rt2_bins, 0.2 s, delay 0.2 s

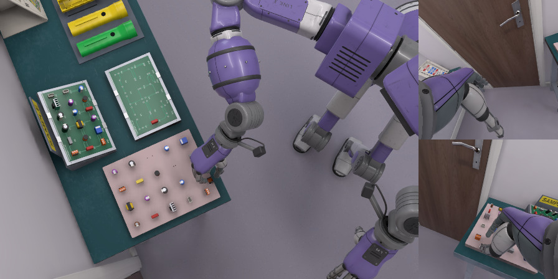R 494 -323 839, 23 23 -94, 83 -55 7, 10, tips 15 29 124, 15 64 125, 6 43 75, -10 40 66. L 502 20 1020, 0 0 -100, -100 0 0, 96, tips 15 12 123, 21 -106 124, 4 -106 125, -13 -107 122. Base. Camera 638 -261 2048, -18 -9 -98, -53 85 2

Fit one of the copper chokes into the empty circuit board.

0 127 127 127 147 111 129 229 128 128 128 128 128 128 128 128 128 128 128 128 128 128 128 128 128 128 0 128 128 128 128 128 128 128 128 128 128 128 128 128 128 128
